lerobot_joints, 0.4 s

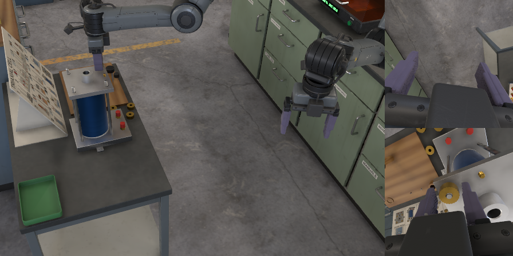R joints 5 21 87 67 67 -86 100, 12 -712 275, 0 0 -100, 96 27 0, 42. L joints 24 -12 -38 88 13 -115 28, 461 -55 455, 0 0 -100, 0 -100 0, 94. Torso joints 709. Base. Camera 1310 -266 1191, -74 -6 -67, -11 99 4
{"right_j1.pos": 4.6, "right_j2.pos": 21.1, "right_j3.pos": 87.1, "right_j4.pos": 67.1, "right_j5.pos": 67.1, "right_j6.pos": -86.1, "right_j7.pos": 100.0, "right_grip.pos": 44, "left_j1.pos": 23.7, "left_j2.pos": -12.3, "left_j3.pos": -38.0, "left_j4.pos": 88.5, "left_j5.pos": 12.8, "left_j6.pos": -115.0, "left_j7.pos": 27.7, "left_grip.pos": 100, "t1.pos": 708.9, "forward.pos": 0.0, "left.pos": 0.0, "turn_left.pos": 0.0}

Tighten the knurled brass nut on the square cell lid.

{"right_j1.pos": 1.6, "right_j2.pos": 16.8, "right_j3.pos": 86.7, "right_j4.pos": 72.6, "right_j5.pos": 47.9, "right_j6.pos": -89.4, "right_j7.pos": 76.1, "right_grip.pos": 44, "left_j1.pos": 23.7, "left_j2.pos": -12.3, "left_j3.pos": -38.0, "left_j4.pos": 88.5, "left_j5.pos": 12.8, "left_j6.pos": -115.0, "left_j7.pos": 27.7, "left_grip.pos": 100, "t1.pos": 708.9, "forward.pos": 0.1, "left.pos": 0.0, "turn_left.pos": 0.0}
